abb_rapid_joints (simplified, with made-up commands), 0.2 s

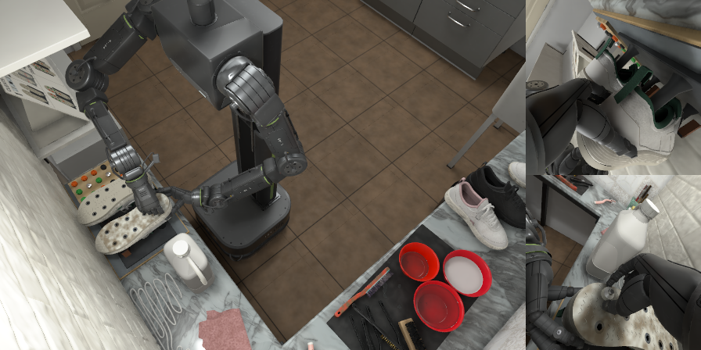R joints 62 13 -96 93 59 -44 12, 396 123 185, -7 -1 -100, 26 97 -3, 12, tips 8 22 105, 18 56 106, 6 38 58, -9 35 52, -18 34 47. L joints -20 19 -26 89 -10 32 -77, 390 94 124, 100 0 7, 0 100 0, 66, tips 13 7 104, 18 -70 106, 3 -74 105, -10 -75 102, -23 -72 92. Torso joints 862. Base. Camera 463 710 1271, -32 -37 -87, -76 65 0
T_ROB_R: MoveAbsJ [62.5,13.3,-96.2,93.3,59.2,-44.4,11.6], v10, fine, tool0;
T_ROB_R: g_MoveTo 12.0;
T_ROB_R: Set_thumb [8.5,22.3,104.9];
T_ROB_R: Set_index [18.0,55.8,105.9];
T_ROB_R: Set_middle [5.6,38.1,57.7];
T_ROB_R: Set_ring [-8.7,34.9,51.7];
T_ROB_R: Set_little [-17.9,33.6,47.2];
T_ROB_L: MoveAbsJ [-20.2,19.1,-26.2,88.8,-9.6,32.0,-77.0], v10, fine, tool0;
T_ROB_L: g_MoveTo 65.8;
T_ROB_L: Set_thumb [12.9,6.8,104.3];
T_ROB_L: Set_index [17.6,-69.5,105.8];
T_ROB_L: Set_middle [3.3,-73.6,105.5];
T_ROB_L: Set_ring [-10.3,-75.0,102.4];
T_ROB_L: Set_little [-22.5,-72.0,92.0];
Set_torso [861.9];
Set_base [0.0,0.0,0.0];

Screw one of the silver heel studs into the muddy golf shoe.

T_ROB_R: g_MoveTo 3.5;
T_ROB_R: Set_thumb [0.5,29.3,103.9];
T_ROB_R: Set_index [26.0,49.8,104.9];
T_ROB_R: Set_little [-17.5,33.6,47.3];
T_ROB_L: MoveAbsJ [-20.1,19.1,-26.2,88.7,-9.6,32.1,-76.9], v10, fine, tool0;
T_ROB_L: g_MoveTo 50.9;
T_ROB_L: Set_thumb [12.6,-26.2,106.3];
T_ROB_L: Set_index [17.1,-52.6,103.6];
T_ROB_L: Set_middle [3.6,-59.6,103.3];
T_ROB_L: Set_ring [-10.5,-70.0,102.2];
T_ROB_L: Set_little [-22.2,-69.9,92.4];
Set_base [0.0,-0.1,0.0];
